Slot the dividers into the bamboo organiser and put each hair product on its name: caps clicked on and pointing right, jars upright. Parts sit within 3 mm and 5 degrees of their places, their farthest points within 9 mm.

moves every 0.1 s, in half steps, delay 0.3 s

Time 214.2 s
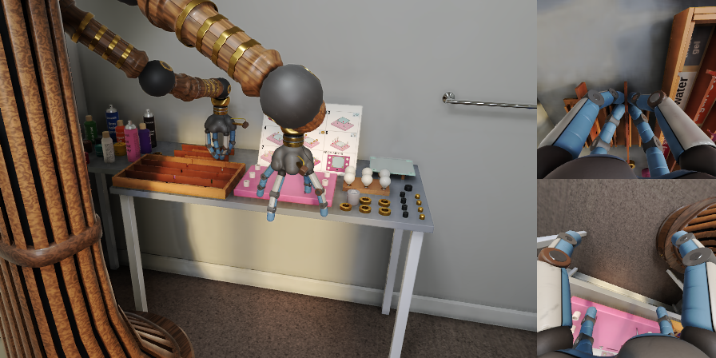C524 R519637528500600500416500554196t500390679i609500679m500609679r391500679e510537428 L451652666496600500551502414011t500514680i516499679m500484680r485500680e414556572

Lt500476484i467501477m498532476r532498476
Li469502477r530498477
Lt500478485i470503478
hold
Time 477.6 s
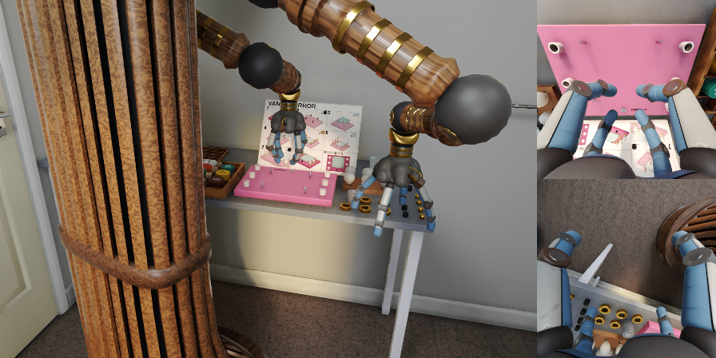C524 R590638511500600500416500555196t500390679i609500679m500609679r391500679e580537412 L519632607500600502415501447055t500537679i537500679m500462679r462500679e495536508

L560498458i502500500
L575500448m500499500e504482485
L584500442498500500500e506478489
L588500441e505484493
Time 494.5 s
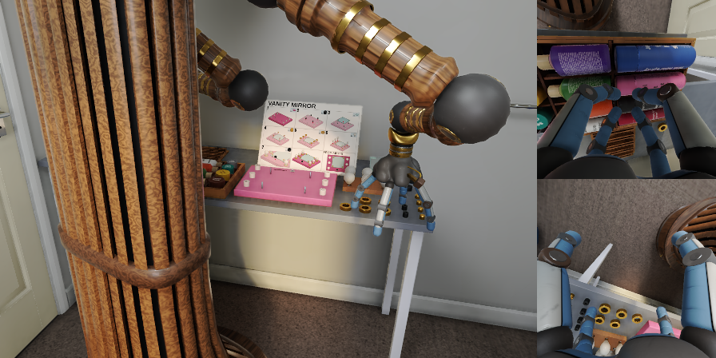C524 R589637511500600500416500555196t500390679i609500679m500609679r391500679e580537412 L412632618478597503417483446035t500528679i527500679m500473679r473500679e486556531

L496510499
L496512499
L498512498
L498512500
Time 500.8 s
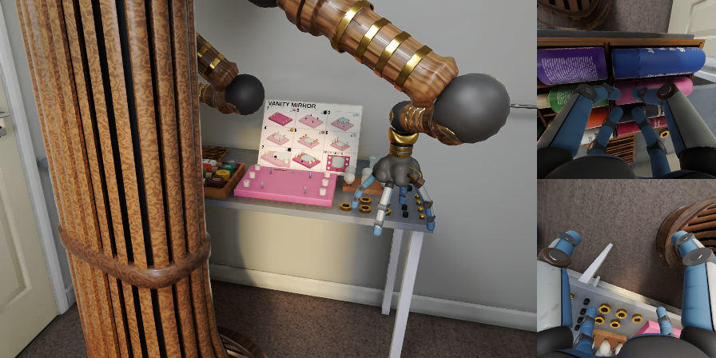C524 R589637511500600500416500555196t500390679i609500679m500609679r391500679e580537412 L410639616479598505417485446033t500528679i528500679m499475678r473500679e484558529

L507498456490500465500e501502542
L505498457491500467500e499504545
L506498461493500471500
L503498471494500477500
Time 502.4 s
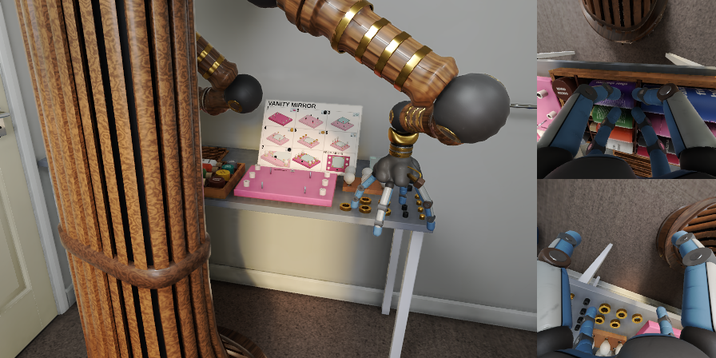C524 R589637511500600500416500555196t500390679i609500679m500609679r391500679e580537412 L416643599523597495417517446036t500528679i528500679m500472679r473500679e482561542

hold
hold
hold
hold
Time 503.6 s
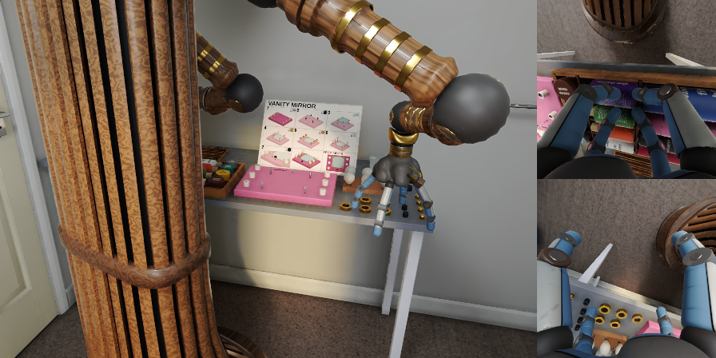C524 R589637511500600500416500555196t500390679i609500679m500609679r391500679e580537412 L417641599523597495417517446036t500528679i528500679m500472679r472500678e483560542

L524446587489502520500t500517500i518500500m500482500r482500500e533446568
L522448590489502520500t500517500i518500500m500482500r481500500e539430577
L520452584491502520500t500517500i519500500m500482500r481500500e527444565
L516462564494500515500t500517500i519500500m500482500r481500500e510470539
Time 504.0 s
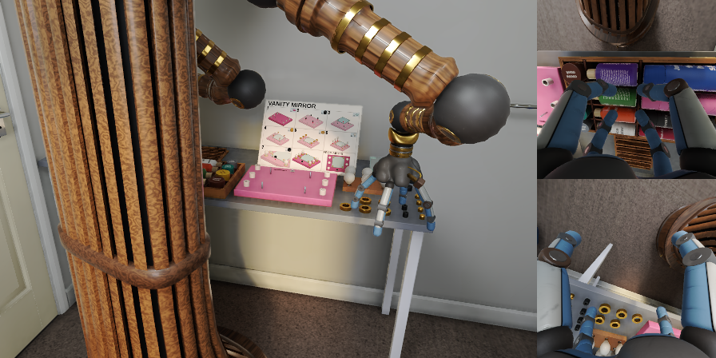C524 R589637511500600500416500555196t500390679i609500679m500609679r391500679e580537412 L420628610512599488416504446063t500542679i540500679m500459678r460500678e486556546

L511474541496500511500t500517500i519500500m500481500r482500500e503488520
L503488518t500518500i518500500m500481500r482500500
L499498504t500518500i518500500m500481500r482500500
L498500500t500518500i518500500m500482500r482500500
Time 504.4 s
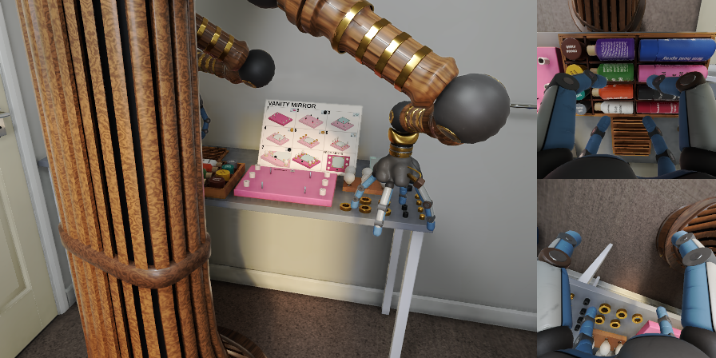C524 R589637511500600500416500555196t500390679i609500679m500609679r391500679e580537411 L424618627498598480416488447107t500564679i563500679m500437679r437500679e491545561

Lt500514500i515500500m500485500r485500500
Lm500491500
hold
hold
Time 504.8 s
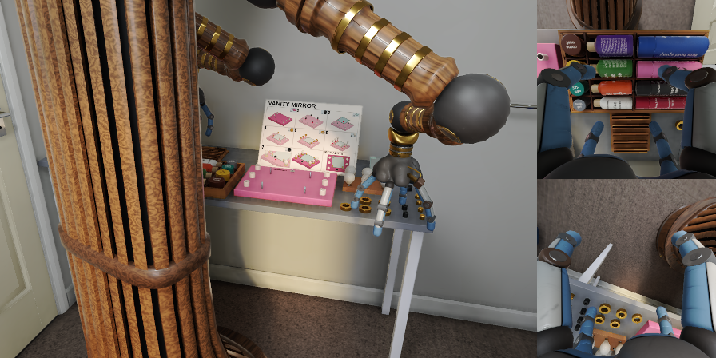C524 R589637511500600500416500555196t500390679i609500679m500609679r391500679e580537411 L425617630496598479416485448148t500584679i583500679m500417679r417500679e491545562

hold
hold
hold
hold
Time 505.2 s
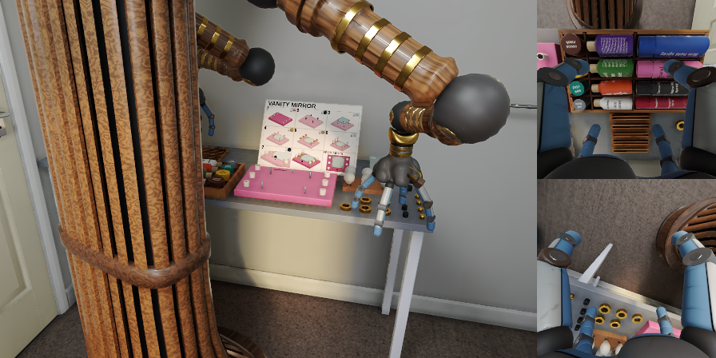C524 R589637511500600500416500555196t500390679i609500679m500609679r391500679e580537411 L425617630496598480416485448170t500595679i594500679m500405679r406500679e491545562

hold
hold
hold
hold
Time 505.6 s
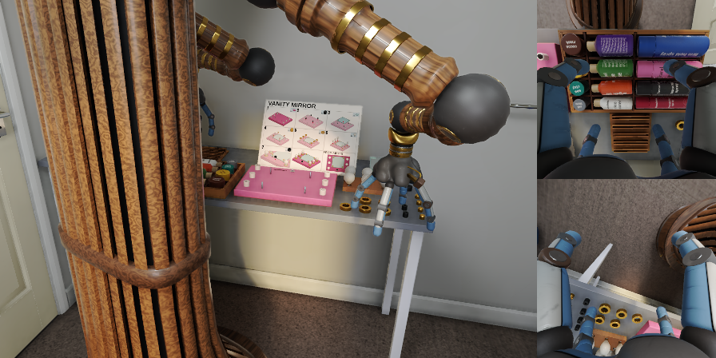C524 R589637511500600500416500555196t500390679i609500679m500609679r391500679e580537411 L425617630496598480416485448170t500595679i594500679m500405679r406500679e491545562

hold
hold
hold
hold
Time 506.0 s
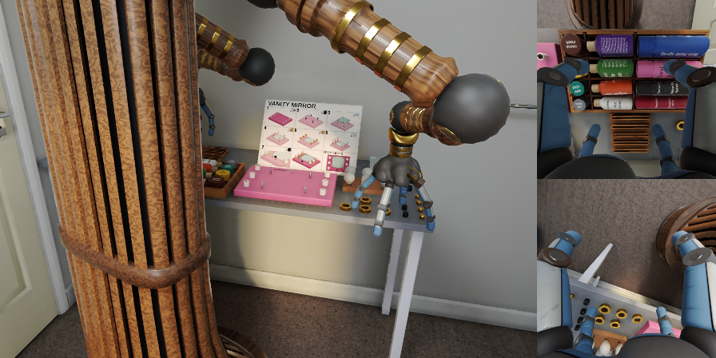C524 R589637511500600500416500555196t500390679i609500679m500609679r391500679e580537411 L425617630496598480416485448170t500595679i594500679m500405679r406500679e491545562

done
